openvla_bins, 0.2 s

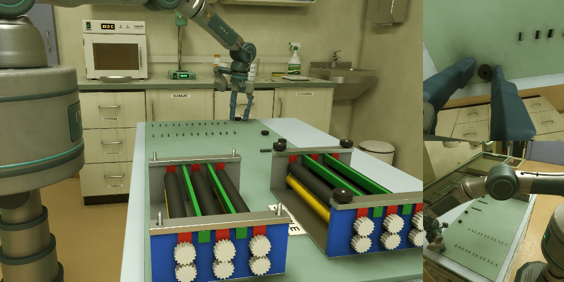R 89 -93 1292, -11 95 30, -97 -16 16, 33. Base. Camera 296, 1 -96 -28

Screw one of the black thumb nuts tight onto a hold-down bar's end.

129 129 128 128 128 128 94 128 128 128
